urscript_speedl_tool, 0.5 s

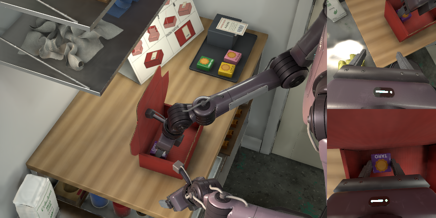R -12 1286 939, -28 95 13, 35 -2 94, 55. L 36 1221 723, -35 82 46, 80 1 59, 89. Base. Camera 2135, 0 76 66, 100 0 0

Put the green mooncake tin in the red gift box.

speedl(in_tool([-0.001, 0.001, -0.001, 0.00, 0.00, 0.00]), a=5) # right
rq_move(92) # right
speedl(in_tool([0.000, 0.000, 0.000, 0.00, 0.00, 0.00]), a=5) # left
rq_move(48) # left
set_base([0.000, 0.000, 0.000])
